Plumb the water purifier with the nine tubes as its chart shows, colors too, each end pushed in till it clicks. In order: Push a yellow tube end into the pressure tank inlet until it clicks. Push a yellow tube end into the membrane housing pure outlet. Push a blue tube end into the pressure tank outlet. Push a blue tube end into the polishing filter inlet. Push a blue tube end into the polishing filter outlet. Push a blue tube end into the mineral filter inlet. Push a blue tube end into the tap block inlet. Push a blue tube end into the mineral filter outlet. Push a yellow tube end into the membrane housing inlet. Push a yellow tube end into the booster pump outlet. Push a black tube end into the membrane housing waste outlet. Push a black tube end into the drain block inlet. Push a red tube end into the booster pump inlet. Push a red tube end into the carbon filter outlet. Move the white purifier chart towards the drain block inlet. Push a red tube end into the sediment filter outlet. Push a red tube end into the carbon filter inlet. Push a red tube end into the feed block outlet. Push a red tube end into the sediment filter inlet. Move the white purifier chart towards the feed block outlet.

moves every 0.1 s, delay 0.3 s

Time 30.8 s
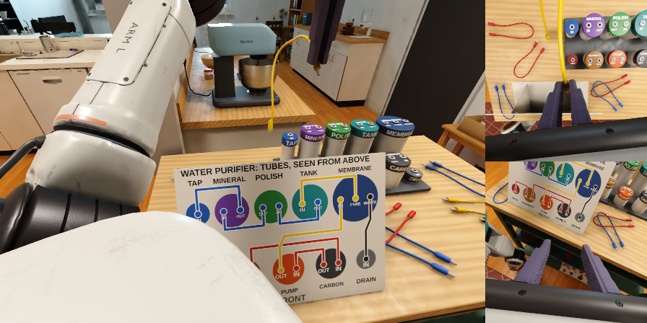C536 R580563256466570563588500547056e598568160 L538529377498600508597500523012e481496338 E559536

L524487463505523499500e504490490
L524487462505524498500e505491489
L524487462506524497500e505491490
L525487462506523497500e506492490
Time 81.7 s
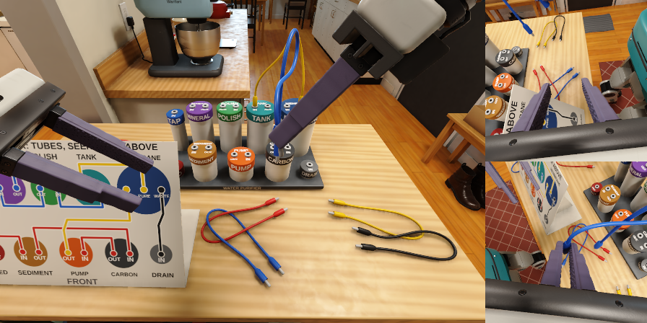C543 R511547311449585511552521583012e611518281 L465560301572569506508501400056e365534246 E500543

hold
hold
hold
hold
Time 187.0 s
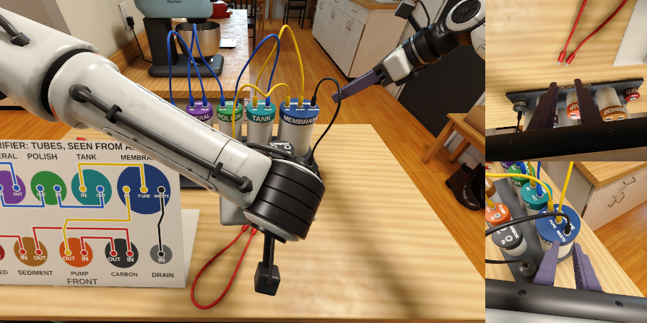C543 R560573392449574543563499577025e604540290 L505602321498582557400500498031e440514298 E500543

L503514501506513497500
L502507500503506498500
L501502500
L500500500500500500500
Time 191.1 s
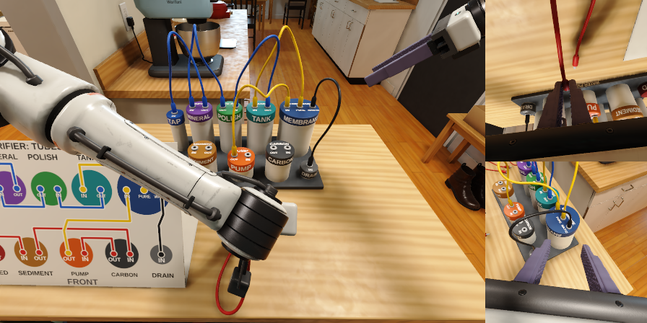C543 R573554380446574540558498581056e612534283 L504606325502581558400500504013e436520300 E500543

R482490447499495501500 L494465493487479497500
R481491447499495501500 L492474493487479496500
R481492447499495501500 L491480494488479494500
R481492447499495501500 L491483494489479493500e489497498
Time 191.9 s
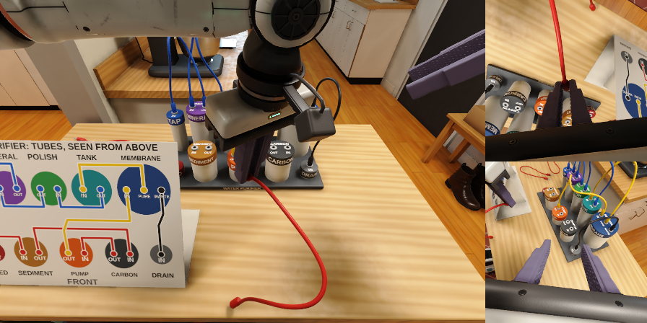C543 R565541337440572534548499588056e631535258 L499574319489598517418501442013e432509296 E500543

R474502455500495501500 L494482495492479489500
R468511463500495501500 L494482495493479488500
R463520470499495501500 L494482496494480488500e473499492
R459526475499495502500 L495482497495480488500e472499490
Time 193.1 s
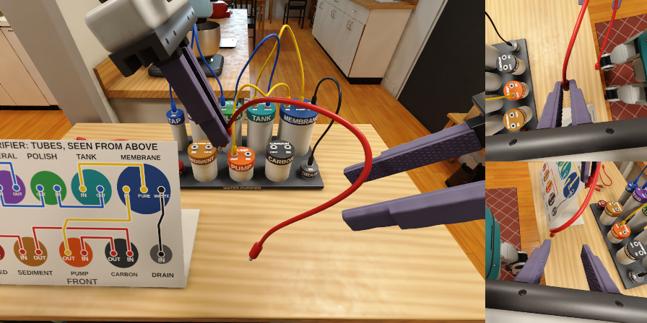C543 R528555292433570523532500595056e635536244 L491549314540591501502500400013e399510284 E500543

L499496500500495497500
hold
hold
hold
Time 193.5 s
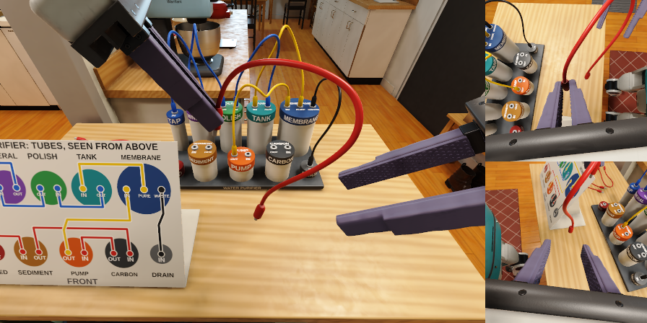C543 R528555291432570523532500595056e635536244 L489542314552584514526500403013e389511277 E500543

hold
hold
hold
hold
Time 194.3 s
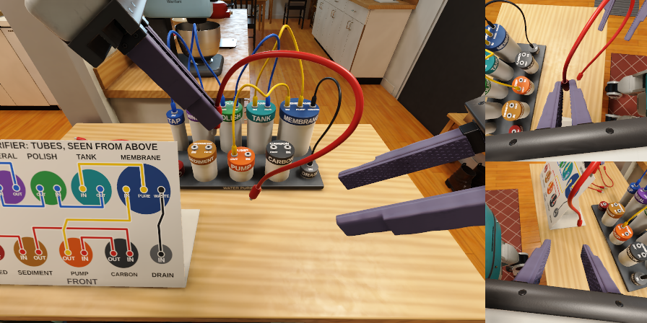C543 R528555291432570523532500595056e635536244 L489542314552584514527500404013e389511276 E500543

hold
hold
hold
hold
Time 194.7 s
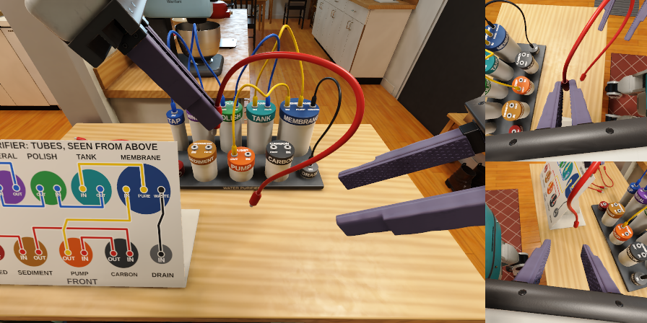C543 R528555291432570523532500595056e635536244 L489542314552584514527500404013e389511276 E500543

hold
hold
hold
hold
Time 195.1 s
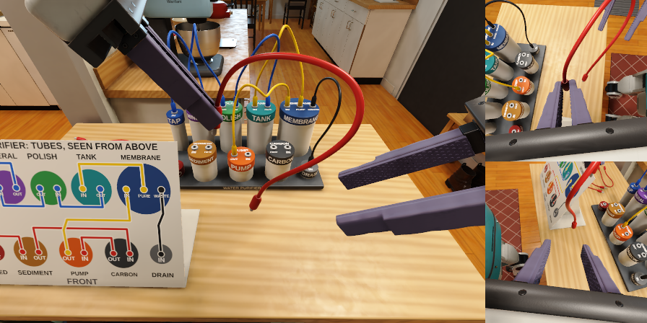C543 R528555291432570523532500595056e635536244 L489542314552584514527500404013e389511276 E500543

hold
hold
hold
hold
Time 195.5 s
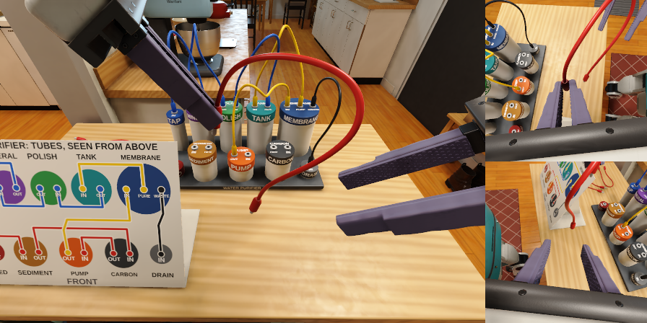C543 R528555291432570523532500595056e635536244 L489542314552584514527500404013e389511276 E500543

hold
hold
hold
hold
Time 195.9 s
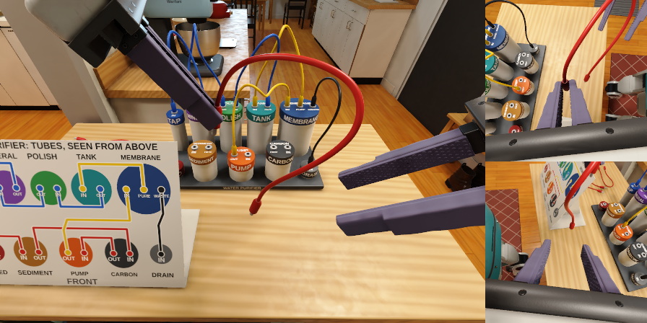C543 R528555291432570523532500595056e635536244 L489542314552584514527500404013e389511276 E500543

hold
hold
hold
hold
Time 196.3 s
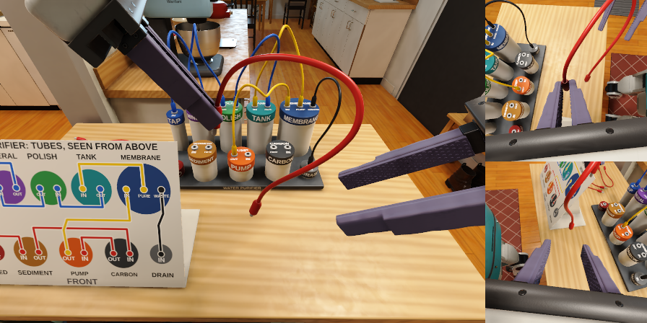C543 R528555291432570523532500595056e635536244 L489542314552584514527500404013e389511276 E500543

hold
hold
hold
hold
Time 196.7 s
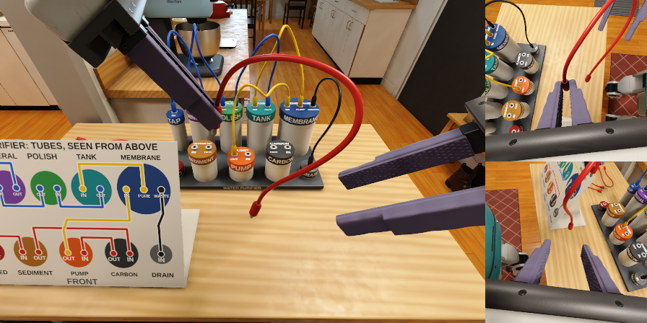C543 R528555291432570523532500595056e635536244 L489542314552584514527500404013e389511276 E500543

R493508505501497502486
R485516510503495505500
R477525515505493509500
R471531518506491511500
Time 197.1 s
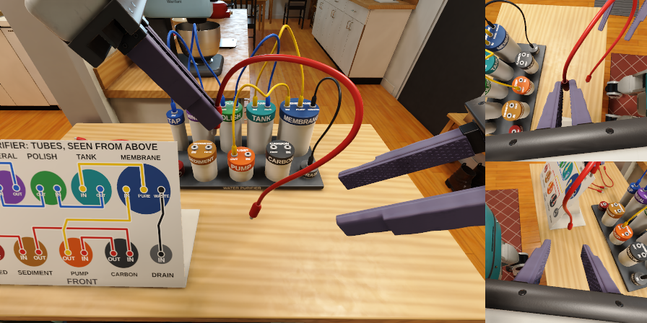C543 R527555292431569522531500595056e635536244 L489542314552584514527500404013e389511276 E500543

R470530517505491511500
R472524514504493509500
R474516509503497505500
R477509506
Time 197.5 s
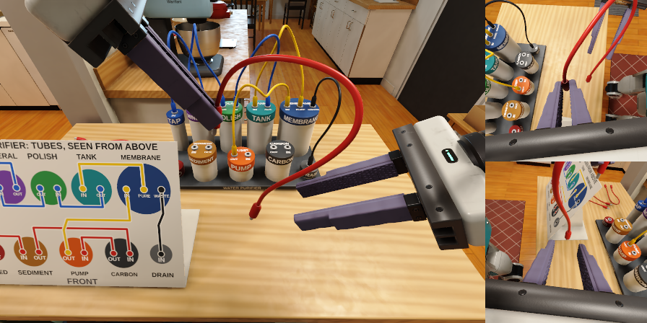C543 R514569299419556516517497598042e633543251 L489542314552584515527500404013e389511276 E500543

R482505503
R488504502500500500500e494499513
R494502501
hold
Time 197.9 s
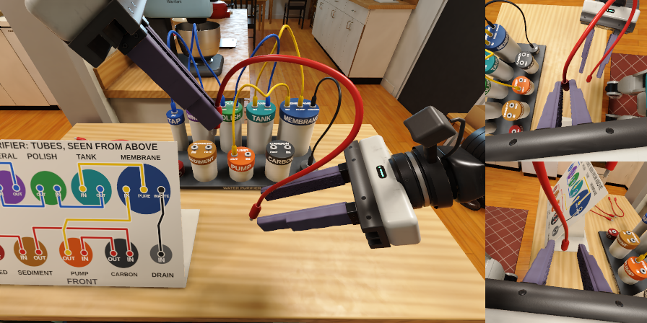C543 R504574302416552515514496599042e629548261 L489542314552584514527500404013e389511276 E500543

hold
R501500500500500500460
R500500500500500500460
R500500501500500500460
R500500500500500500471
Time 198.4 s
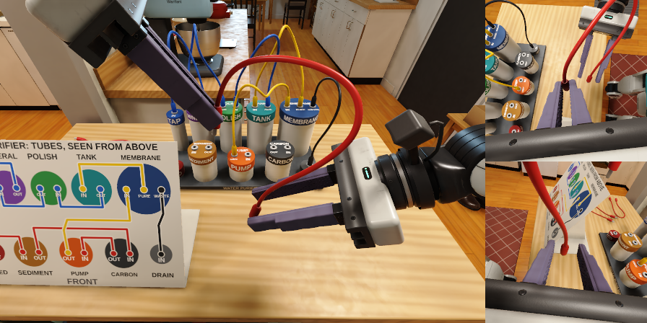C543 R503575302416552514514496599042e628547262 L489542314552584514527500404013e389511276 E500543

hold
R500500500
hold
hold
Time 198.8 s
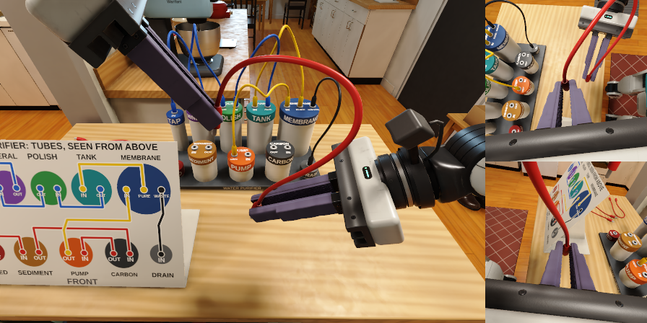C543 R503575302416552514514496599013e628547262 L489542314552584514527500404013e389511276 E500543

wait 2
R505501507500502499500 L502507507501496499500
R511503515499504498500 L505515516501490499500
R519505526498506497500 L509526527501484498500
R526507535498509495500 L512534536501478497500
R530507540497510494500 L512538539502475496500e511501510
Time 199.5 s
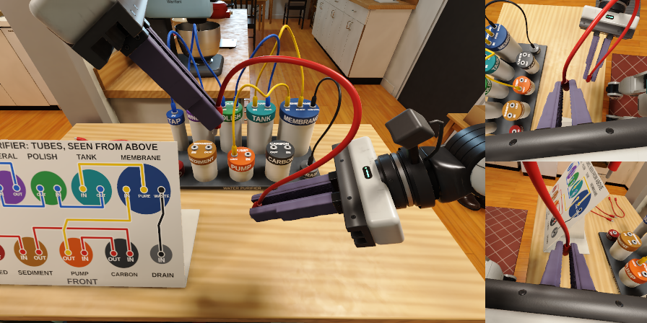C543 R504575303416553515515495599013e628547262 L490543315552584516529500404013e389511276 E500543

R531507542497511494500 L512539540503475496500e516498512
R532508542497511495500 L512539540503475497500
R532508542497511495500 L512539541503474497500
R531507541496510495500 L511540541503474497500
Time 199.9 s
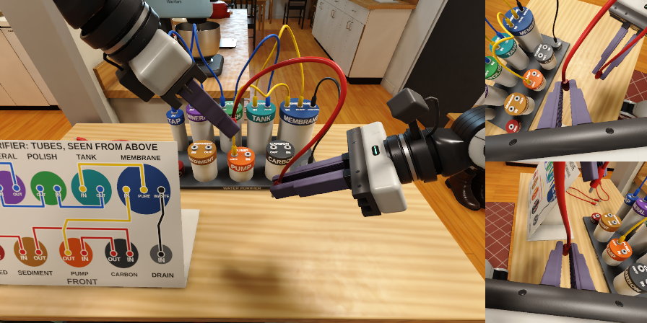C543 R514578317422559523527498596013e629546261 L494557330548582533557500418013e392512280 E500543

R528506538497510495500 L510539540504474498500
R522505528498508496500 L509538539504474498500
R514504518498505498500 L508536538504474498500
R507502509 L504531533504475499500
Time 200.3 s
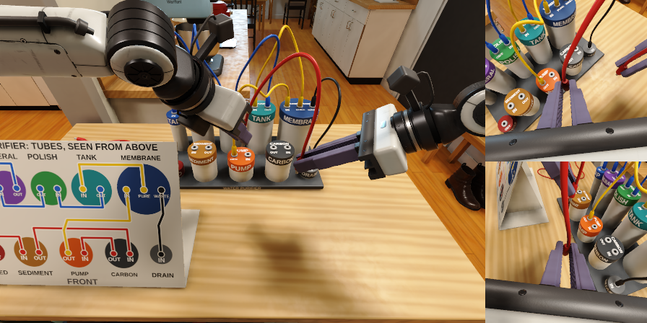C543 R528581336431566531541501591013e628546264 L499575347534578552584500445013e404514289 E500543

R502500503 L500524527504476499500e540513511
L498516518504481499500e531510507
L498509511503487500500
L498504506
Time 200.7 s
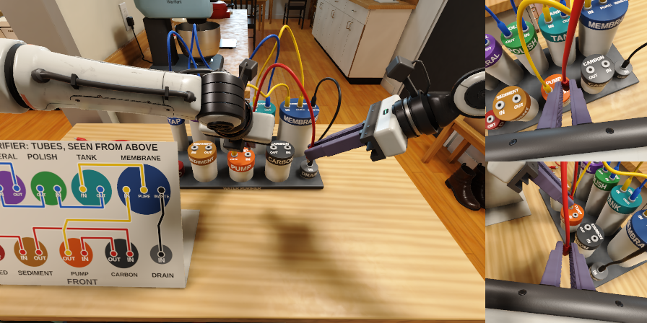C543 R534583345436569534549502587013e626546266 L502591363513575565598500481013e423522299 E500543

hold
L500500500500500500500
L500500499
hold
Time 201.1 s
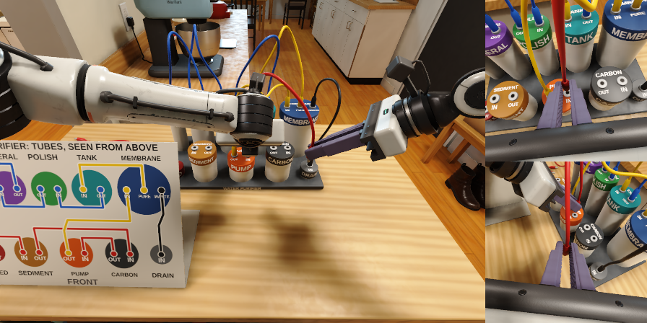C543 R534583345436569534549501587013e626546266 L501596369500572569600500501013e433526301 E500543

L500503500502500500500
L500506499503500500500
L501508499503500500500
L501508500
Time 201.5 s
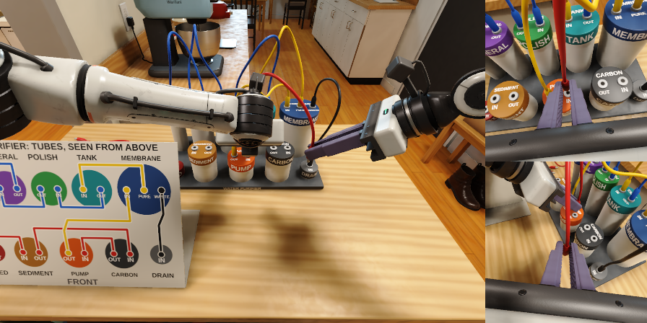C543 R534583345436569534549502587013e626546266 L501596369500572569600500501013e433526301 E500543

L500510500
L500512500
L500514500
L500518500499500500500
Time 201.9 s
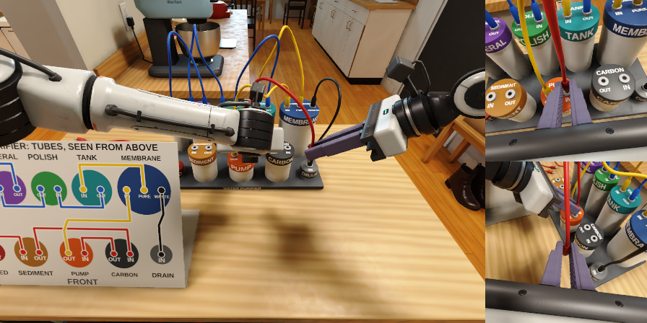C543 R534583345436569534549501587013e626546266 L501599369499569572600500501013e433528301 E500543

L500520500e504508501
Re501497500 L500525500e503508501
L500522500
L500519499
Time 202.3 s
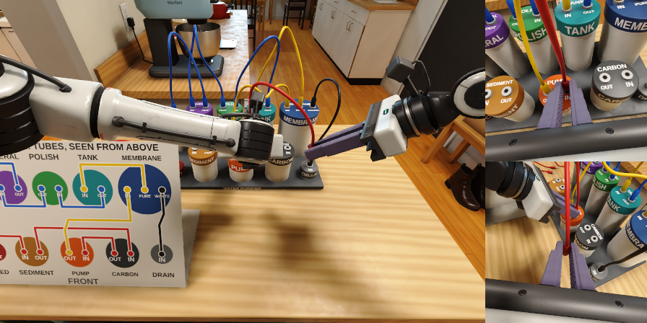C543 R534583345436569534549501587013e626546267 L501602370499568573600500501013e434530302 E500543

L500511499
L500502499
L500500499
hold
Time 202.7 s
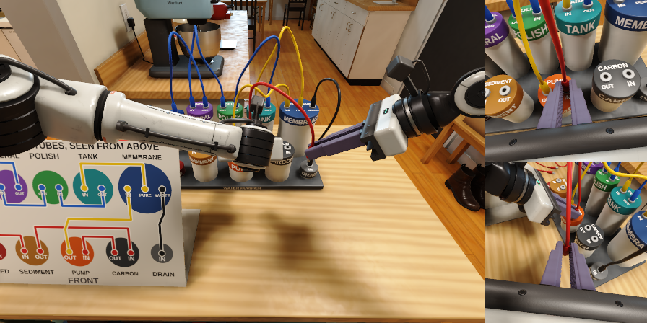C543 R534582346437569535549501587013e627545267 L502603370499567575600499502013e435530303 E500543

hold
hold
hold
L500500498499500500512
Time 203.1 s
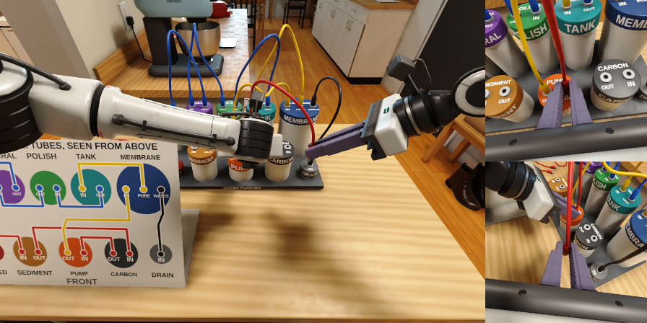C543 R534582345436569534549502587013e626545266 L501603369499569572600500501013e434529302 E500543

hold
hold
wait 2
L500500501
R499498501500502500500 L500500500
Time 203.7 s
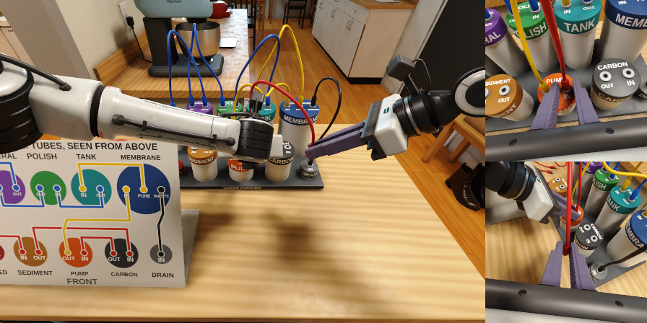C543 R534582345436569534549501587013e626545266 L501603369499570572600500501025e434530302 E500543

R496492505500506500500 L500499496
R491484509500510500500 L500496492
R486476515500516500500 L500494487
R483473519500521499500 L499492480
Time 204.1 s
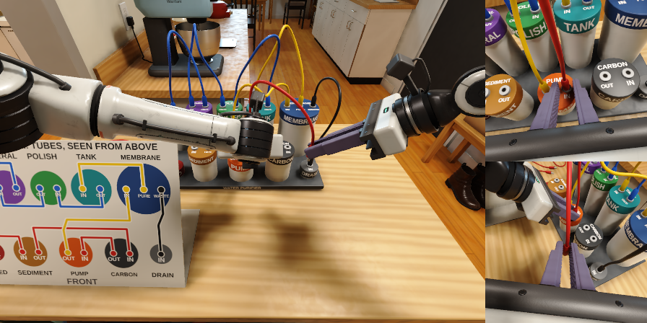C543 R534582346437569536551502586013e626545266 L501603369499570572600500501025e434530301 E500543

R482478520500524499500 L497488472e493485497
R482491521500525500500 L495486465
R483510521501524501500 L492489457
R485525520501524501500 L489492452e490490497
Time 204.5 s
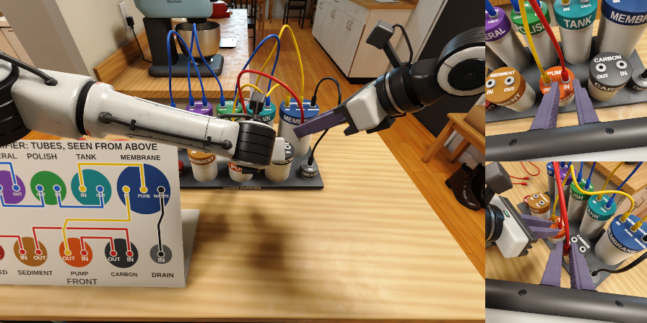C543 R528572353450570551572501570013e622540273 L501600361500570572600499501025e432528301 E500543

R486532519501525500500 L488492450e495487496
R489531519500524500500 L486491454
R495526519500523501500 L480489465
R500520517500521501500 L478487479
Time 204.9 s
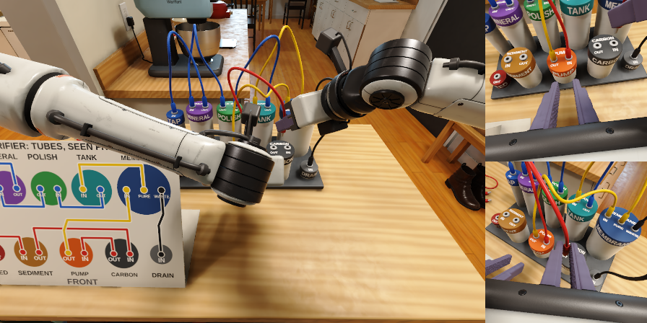C543 R520578362471570566592501539013e610539286 L498595342500569572600499501025e428522299 E500543

R501514512500516500500 L481488493
R502508507501510500500 L486491501
L493496501
hold
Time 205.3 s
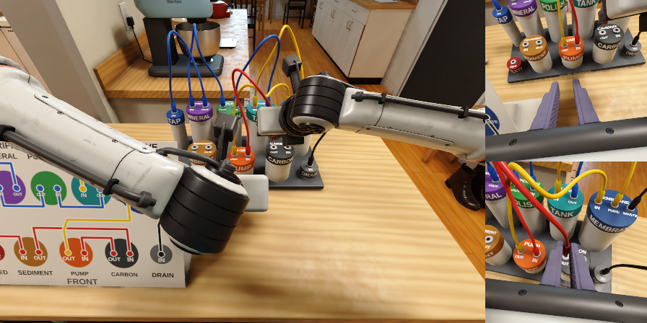C543 R518588369494570572600501507013e594544296 L490589329500569572600499501025e422517297 E500543

hold
hold
R500503500
R501505501
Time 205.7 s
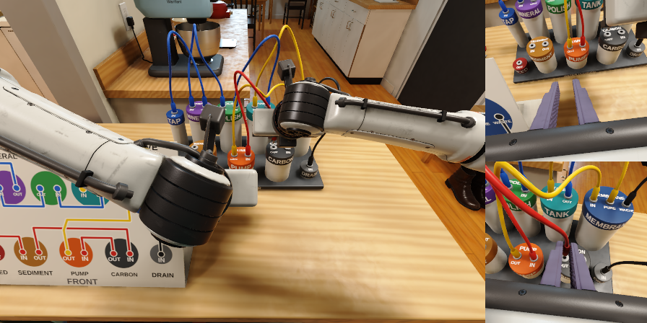C543 R518589371498569573600501501013e591545297 L487588329500570572600499501025e418516296 E500543

R501507501
R501509500
R500511500
R500512500e499503500
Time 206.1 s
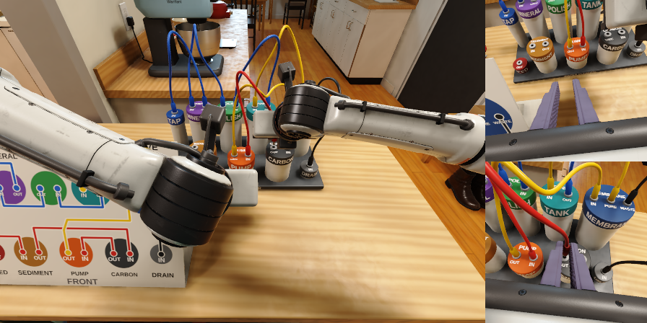C543 R519590371498569572600501501013e591546297 L487588329499570572600500501025e418516296 E500543

R500514500e499503500
R500519500
R500521500
R500524500 L500501502
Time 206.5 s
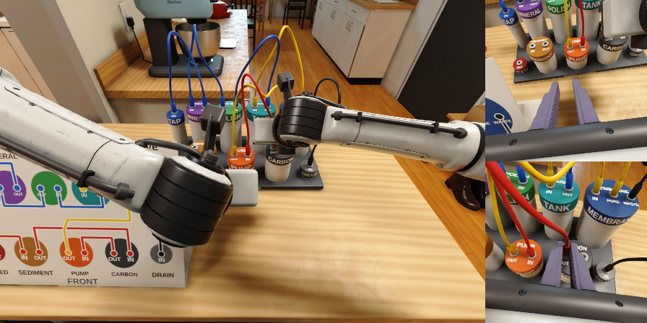C543 R519595371498568573600501501013e591548297 L487588329499570572600500501025e418516296 E500543

R500522500
R500521500
R500512500
R500504500
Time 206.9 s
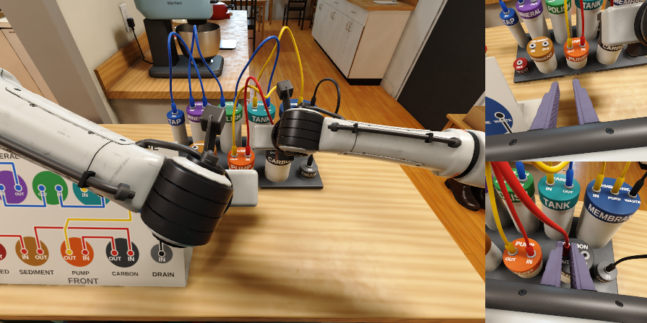C543 R519596372498566575600501501013e591550298 L487588329499570572600500501025e418516297 E500543

R500502500496500500500
R500501500
hold
hold
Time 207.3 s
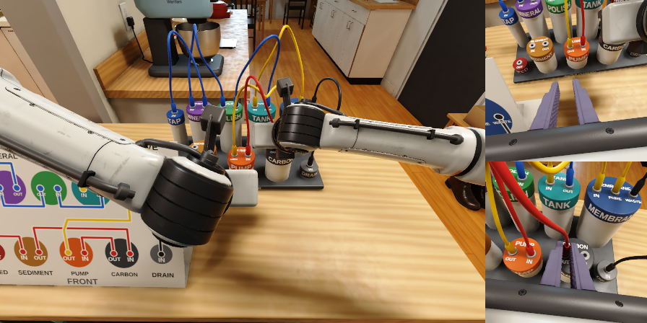C543 R519596371498568573600501501013e591549297 L487588329499570572600500501025e418516296 E500543

R500501499499500500512
hold
hold
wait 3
L500499500
